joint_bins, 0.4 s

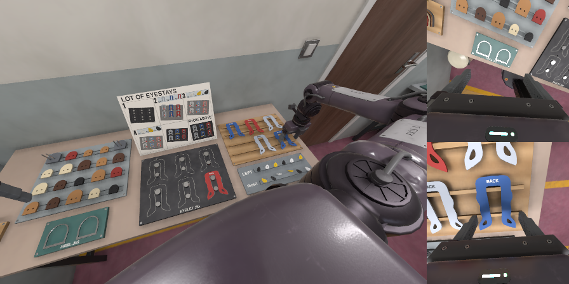R joints 87 94 -109 78 -69 5 -89, 314 -630 37, 0 0 -100, -28 -96 0, 84. L joints -22 131 22 107 -71 34 129, 445 360 274, 0 0 -100, 0 -100 0, 110. Torso joints 798. Base. Head -31 53. Camera 118 -40 633, 51 -32 -80, -52 -85 0

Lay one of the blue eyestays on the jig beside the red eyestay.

128 128 128 130 128 127 129 195 128 128 128 128 128 128 128 255 128 128 128 128 128 128
